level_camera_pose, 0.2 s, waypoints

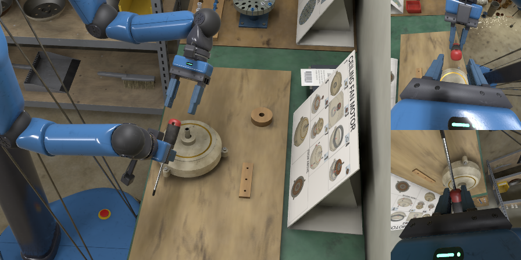R -148 1250 1085, 28 81 51, -89 3 45, 26. L -105 1172 1176, -33 62 -71, -90 3 44, 56. Base. Camera 1436, -4 73 68, 100 6 0
R463813521528581551411503545026 L474793544467562429410503544056 B500500500

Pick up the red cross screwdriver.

R463813521528581551411503545000 B470467509
